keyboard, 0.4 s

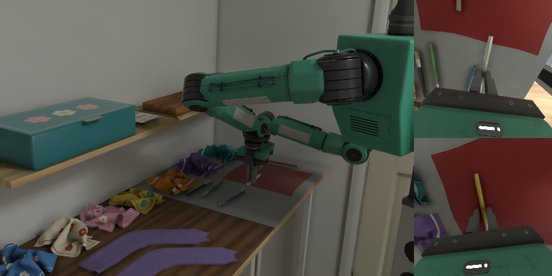R 225 661 1742, -12 99 7, 85 14 -50, 18. L 184 632 1529, -1 100 0, 87 0 -50, 10. Base. Camera 689, 1 30 96, 100 -3 0

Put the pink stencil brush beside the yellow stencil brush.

R> d24 r24 w27 e9 z2 L> d5 w23 x10
